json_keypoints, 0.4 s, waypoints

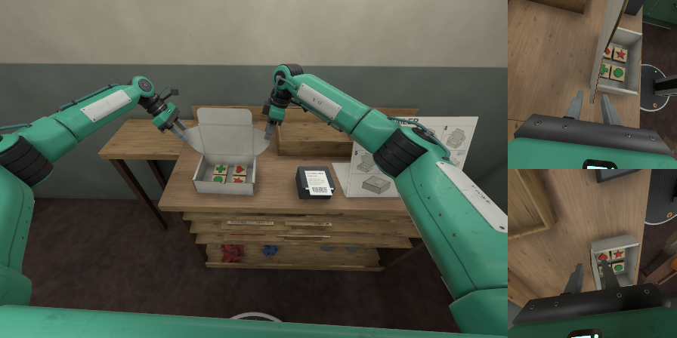R 736 -17 191, -2 25 -97, -100 2 3, 34. L 738 300 166, -2 -54 -84, -100 -2 4, 34. Base. Head 3 46. Camera 138 6 614, 69 3 -72, 5 -100 0
{"right": {"points": [739.1, -46.2, 306.8, 763.3, -17.4, 189.7, 709.0, -16.1, 191.3]}, "left": {"points": [739.8, 364.8, 267.0, 710.6, 299.2, 167.2, 764.8, 300.3, 165.3]}, "base": [0.0, 0.0, 0.000], "head": [0.050, 0.798]}

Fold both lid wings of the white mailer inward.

{"right": {"points": [738.8, -43.3, 297.9, 745.8, -14.4, 181.2, 725.8, -14.0, 181.8]}, "left": {"points": [739.7, 359.8, 258.3, 727.5, 294.3, 157.9, 747.7, 294.8, 157.2]}, "base": [0.1, 0.1, 0.000]}
